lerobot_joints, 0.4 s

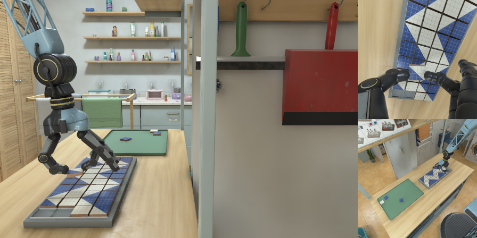R joints 16 46 9 113 -11 16 -19, 679 -84 77, 11 4 -99, 94 32 12, 32, tips 0 -30 158, 30 106 171, 0 25 160, -30 106 171. Torso joints 665. Camera 1041 -839 364, -10 98 -18, 99 10 0
{"j1.pos": 16.1, "j2.pos": 45.7, "j3.pos": 8.7, "j4.pos": 113.1, "j5.pos": -11.1, "j6.pos": 15.7, "j7.pos": -18.9, "grip.pos": 21, "thumb_x.pos": 0.0, "thumb_y.pos": -29.6, "thumb_z.pos": 157.9, "index_x.pos": 30.3, "index_y.pos": 105.9, "index_z.pos": 170.6, "middle_x.pos": 0.0, "middle_y.pos": 25.4, "middle_z.pos": 160.2, "ring_x.pos": -30.3, "ring_y.pos": 106.0, "ring_z.pos": 170.8, "t1.pos": 664.9}

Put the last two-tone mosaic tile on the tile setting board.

{"j1.pos": 23.4, "j2.pos": 48.5, "j3.pos": 8.3, "j4.pos": 108.2, "j5.pos": -9.2, "j6.pos": 16.6, "j7.pos": -19.2, "grip.pos": 11, "thumb_x.pos": 0.0, "thumb_y.pos": -27.6, "thumb_z.pos": 156.8, "index_x.pos": 30.3, "index_y.pos": 105.7, "index_z.pos": 170.7, "middle_x.pos": 0.0, "middle_y.pos": 21.5, "middle_z.pos": 158.9, "ring_x.pos": -30.3, "ring_y.pos": 105.7, "ring_z.pos": 171.0, "t1.pos": 664.9}
